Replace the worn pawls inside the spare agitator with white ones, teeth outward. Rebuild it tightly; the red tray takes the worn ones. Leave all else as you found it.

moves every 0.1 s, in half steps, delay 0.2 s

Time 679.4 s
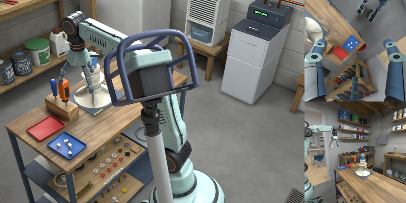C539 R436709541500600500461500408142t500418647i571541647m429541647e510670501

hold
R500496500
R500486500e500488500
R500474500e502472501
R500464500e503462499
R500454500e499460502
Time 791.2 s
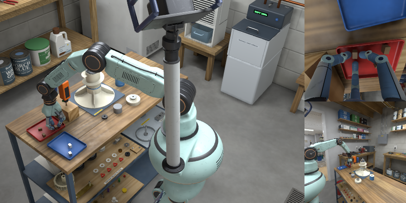C539 R386811581500600500402500478023t500480647i517510646m484510646e451693561

R512452483
R525444467
R544454443
R562470422
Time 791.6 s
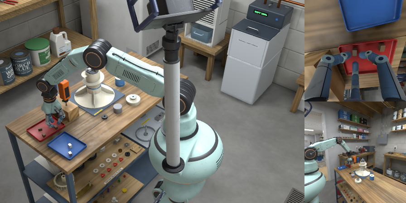C539 R387804579500600500402500478023t500480647i517510647m483510646e453687560

R569486412
R569500412
R560514421
R548526440
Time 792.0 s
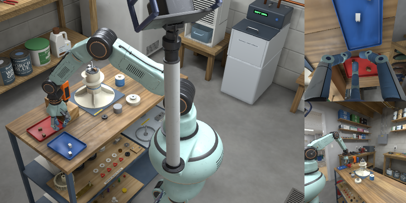C539 R399797564499600500402499478023t500480647i517510647m483510646e459671552

R528534464
R512532483
R502520494
hold
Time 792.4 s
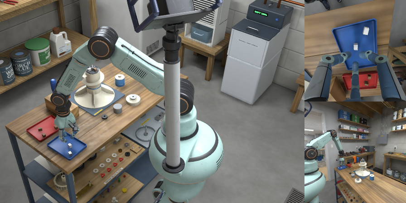C539 R410802550500600500402500478023t500480647i517510647m483510646e460668546

hold
hold
hold
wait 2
R500510500
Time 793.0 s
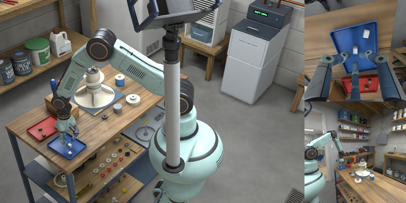C539 R410805550500600500402500478023t500480647i517510647m483510646e459669545

R501522498
R500526500
R500522500
R500512500
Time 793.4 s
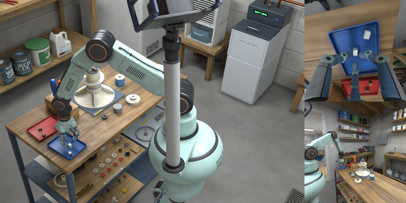C539 R410808550500600499402500478023t500480647i517510647m483510646e458671545

R500504500
hold
Rt500505500i496498500m503498501
hold
Rt500505500i496498500m504498500
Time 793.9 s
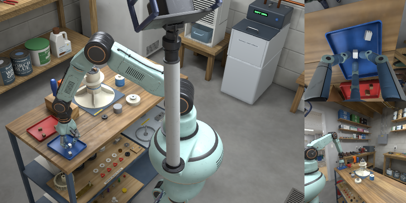C539 R410810550500600499402500478023t500480647i517510647m483510646e456673546

Rt500502499i497498499m503498499
Rt500506497i493496496m508495496
Rt500510495i488493493m512493493
Rt500511495i487492493m512493493
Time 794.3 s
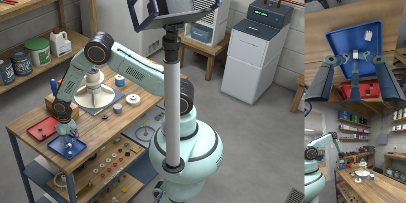C539 R410810550500600499402500478014t500485646i513508646m487508646e456673546

Rt500509496i489491494m507496496
Rt500507497i492492495m504498498
R500498500t500505498i494493496m502499499
R500486500
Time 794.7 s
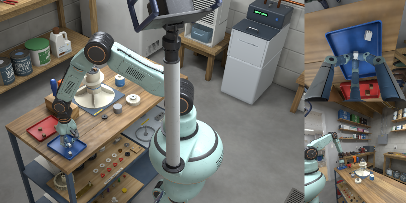C539 R410810550500600499402500478006t500488645i510508645m493504643e456673546

R500468500i495492496
R501446507t500506497
R505428518
R511414540500506500500
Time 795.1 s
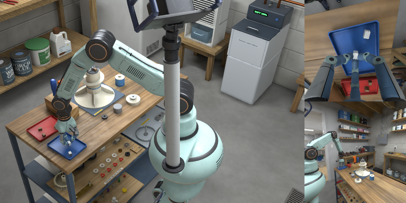C539 R410805550500600500402500478007t500487646i511508645m492504643e458671545

R514410563500516500500
R517414577501526498500t500508496i493491495m505498497
R518420584501536498500t500509495i491490494m506497496
R517424586501542498500m507497496
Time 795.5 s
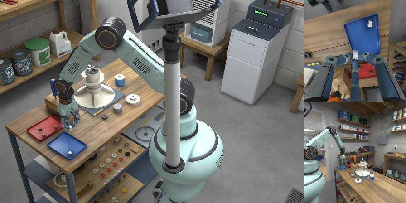C539 R412786560499600500401499487007t500487646i511507645m493504643e468659549

R517424586501544498500m506497497
R519424587500542500500t500509496i491489494
R520426589500542500500m505497497
R520432594501544498500
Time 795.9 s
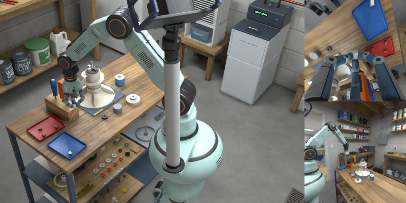C539 R416769579500600500402500518006t500487645i511507645m494504643e478650555

R520438600501546498500
R521446603501546498500
R522454605501544498500
R522466610500546500500
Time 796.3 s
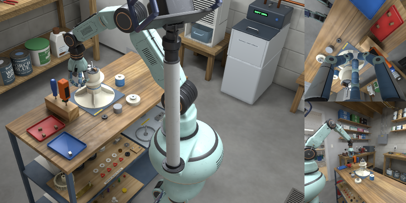C539 R421754601500600499414500550006t500487646i511507646m494504643e485647562

R523474612500546500500
R525482613503546499500
R524488615503544499500t500509496i492490494m503498498
R524492615502536501500t500510495i491489493m505497497
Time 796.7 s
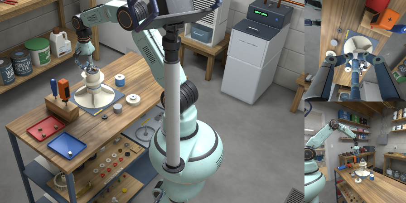C539 R426747625500600499436501577006t500487646i511507646m494504643e487650572

R522500610502528501500
R518524584500516500500
R512548553500506500500m504497497
R504552526t500509496i493490495m502499499
